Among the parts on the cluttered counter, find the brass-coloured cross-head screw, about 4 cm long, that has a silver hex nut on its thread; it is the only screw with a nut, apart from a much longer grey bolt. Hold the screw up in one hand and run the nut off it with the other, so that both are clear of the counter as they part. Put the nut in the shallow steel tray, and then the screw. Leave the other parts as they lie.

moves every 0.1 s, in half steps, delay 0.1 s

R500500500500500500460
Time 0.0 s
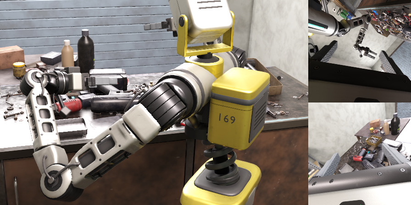C523 R502603671411522541544517588110e572659643 L469620564582517555443537573110e451654483

R504504506497504501460
R509512513490510502460
R513522522485518503460
R518528531479524505460
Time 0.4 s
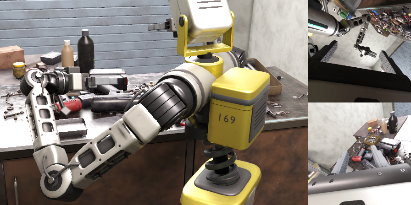C523 R503604673413523544548521585042e572660642 L469620564582517555443537573110e451654483

R519534537475528505482
R521534538474530507500
R520534535474530507500
R520534535475528505500
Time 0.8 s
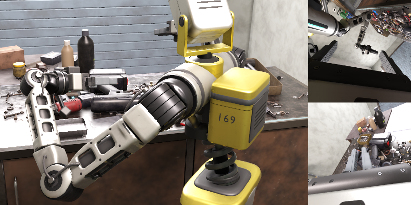C523 R508611681422528556563538568012e572663638 L469620564582517555443537573110e451654483

R520536535475528505500
R522536531475530505500
R522536527475530505500
R523536525475528505500
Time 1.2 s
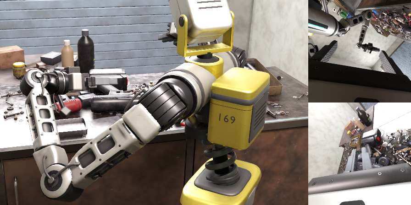C523 R512619688434537566573551545012e570665636 L469620564582517555443537573110e451654483

R522538523475528505500e503504495
R523538521475530505500e525496499
R523540516475530505500e543490504
R524540515476528508500e549486505
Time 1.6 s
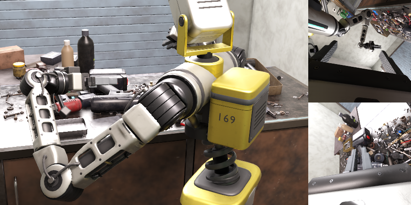C523 R517627692447547571578560518012e572666635 L469620564582517555443537573110e451654483

R523540512476528508500e546484506
R524540510475528505500e544480507
R524542506475528505500e541478507
R523544503475530505500e541476507
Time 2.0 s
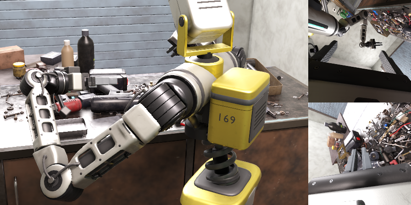C523 R523637695461559571575565487012e584661636 L469620564582517555443537573110e451654483

R521544502475530505500e538474508
R521540499474528507500e533472510
R520540497474528507500e530472511
R519540494475528505500e530472511
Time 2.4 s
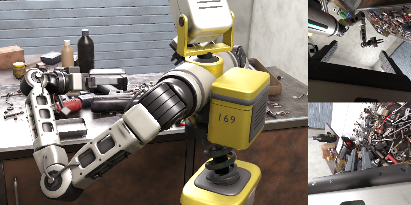C523 R527646695472570566566564459012e591656638 L469620564582517555443537573110e451654483

R516540490475528505500e528470512
R515540488474528507500e526468511
R514538487474528507500e523468512
R513536484475528505500e520468513
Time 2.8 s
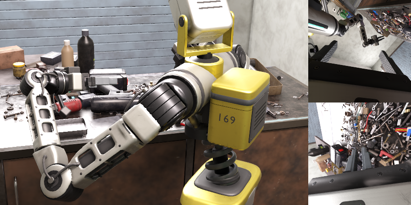C523 R530654692482581556552557436012e597649640 L469620564582517555443537573110e451654483

R510536480475528505500e519468512
R509536478474530507500e517468511
R509536478474530507500e516470508
R509538478474528507500e507486504
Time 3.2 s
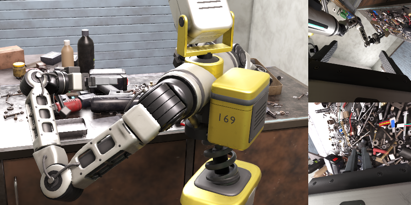C523 R532661688488588545536546419012e600644642 L469620564582517555443537573110e451654483

R508542479475528505500
R507550481475528505500
R504558488479522505500
R500566500487514504500
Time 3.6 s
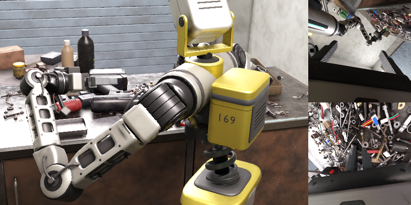C523 R534671684492595530516531406012e600644642 L469620564582517555443537573110e451654483

R498558508493508501500
R498542508
R499522506
hold
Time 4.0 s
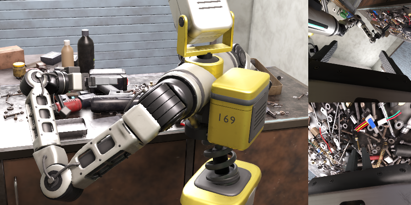C523 R534682686493596526511527404012e600648640 L469620564582517555443537573110e451654483

hold
R499502502
R500510504
R503520508
R501528512500498500500
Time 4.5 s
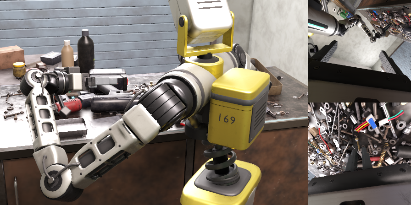C523 R534683686493596526511527404012e600648640 L469620564582517555443537573110e451654483

R500534513
R499530511
R499524506
R498514504
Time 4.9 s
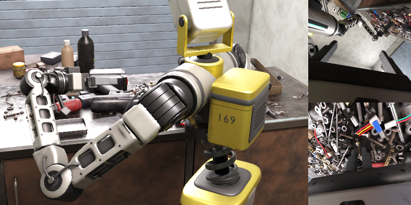C523 R534690689493596526512527404012e599650639 L469620564582517555443537573110e451654483

R498508504
R499504502
hold
R500500500500500500488
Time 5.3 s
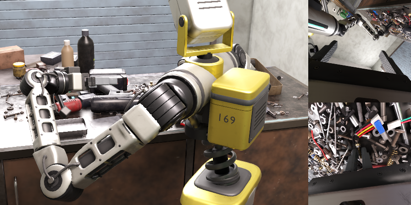C523 R533692689492596526512527404012e599650639 L469620564582517555443537573110e451654483

R500500500
hold
hold
hold
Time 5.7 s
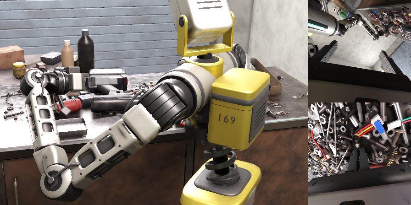C523 R533692689492596526512527404004e599650639 L469620564582517555443537573110e451654483

hold
R503484495 L496504503504500502460
R503466490500498500500 L495506506506500505460
R497450483503490499500 L490510511508498506460
R490444475504482497500 L489512512510498507460
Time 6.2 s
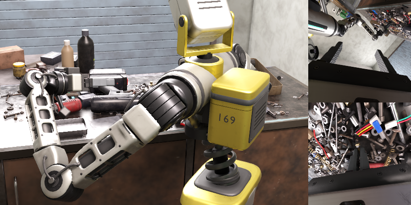C523 R534688688492596526512527404004e600650639 L469620565581518556442534574071e451655484

R482454473503472495500 L486514513512498508460
R477470475504466493500 L486514513512498508488
R473480477505464494500 L486512513512498508500
R473484477505464494500 L486512513511498510500
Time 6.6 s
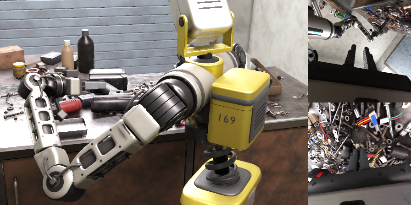C523 R530679683490596527531529409004e600646641 L466623568580518558439525576020e452656485

R472488479505464494500 L486514513512498511500
R472488479505462496500 L486514513513498509500
R474490480505462496500 L486514513512498508500
R475490478505464494500 L486512513512498508500
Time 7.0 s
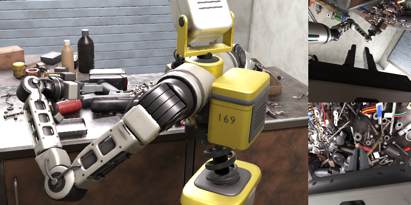C523 R524676678486595528558531425004e599641645 L463626571577517561437512577020e453657487

R474490480505464494500 L488512514512496508500
R472488479503464495500e494470520 L486514515512496508500
R472488479503464495500 L486514513512498508500
R472490479505464494500 L486514513511498510500
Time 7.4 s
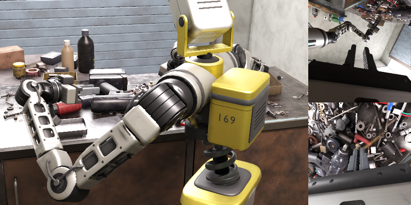C523 R519674674484595528575530441004e598637648 L460629573575517564435503576020e454658488

R474490480505462494500 L486512513511498510500
R472488479505462496500 L486512513513498509500
R472488479505464496500 L486514513513498509500
R472490479505464494500 L486514513512498508500
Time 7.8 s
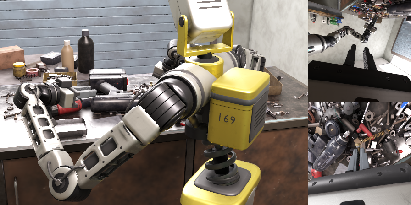C523 R513671670481595526590528466004e595630652 L458631576573516566434491575020e454659490

R474490480505464494500 L488512514512498508500
R474490480505464496500 L488514514511498510500
R473488477505462496500 L486514513511498510500
R473488477505462494500 L486512513512498508500
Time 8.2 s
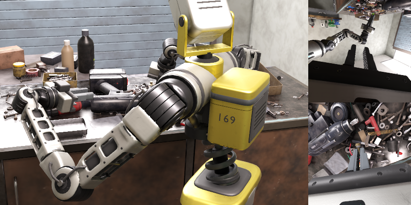C523 R507669665478594524597524495004e590628656 L454635580571515569434479572020e455661493

R472490479505464494500 L486512513512498508500
R472490479505464494500 L486514513512498508500
R472490479505464496500 L486514513512498508500
R472490479505464496500 L486514513512498508500
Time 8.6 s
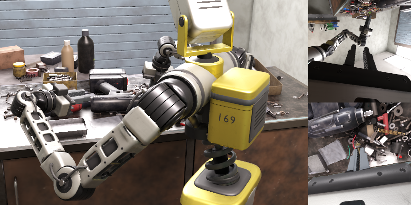C523 R502667660476595522596520520004e585631657 L452637582570513571435470570020e456661494

R474490480505464494500 L488512514511498510500
R472490479505464494500 L486514513511496510500
R473490477505464494500 L486514513513496509500
R473490477507464495500 L486514513513498509500
